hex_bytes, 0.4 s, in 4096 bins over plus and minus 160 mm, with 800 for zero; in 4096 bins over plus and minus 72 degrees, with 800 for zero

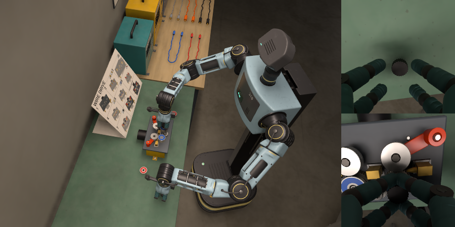R 39 1221 788, 1 100 0, 22 0 97, 0, tips 19 -7 129, 19 3 130, -19 5 130, -19 -5 130. L 43 1294 453, 0 100 0, 33 0 94, 30, tips 19 23 131, 19 -23 131, -19 -23 131, -19 23 131. Base. Camera 1349, 5 82 58, 100 -6 0

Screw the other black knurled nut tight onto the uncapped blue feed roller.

8058007FE7F6802501B918066CB8578009C78998009A989780066188B7FD8037FD800800800BB4800800800800800800800800800800800800800800800
